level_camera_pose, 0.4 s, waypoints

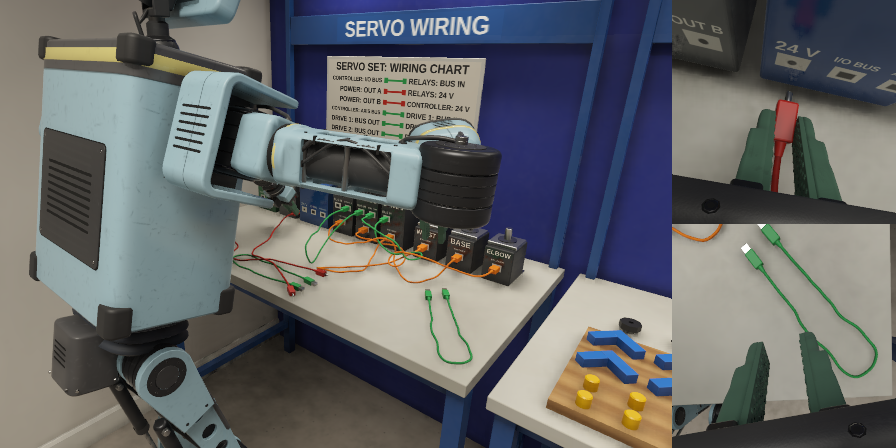R 216 345 895, 16 95 27, 85 1 -53, 25. L -140 507 1529, 41 77 48, 77 -1 -64, 15. Base. Camera 566, 1 34 94, 100 -2 0
R554586474516595527585501447025 L465627632541577548577499436015 B500500500

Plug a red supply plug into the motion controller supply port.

L468627637542577548576499435000
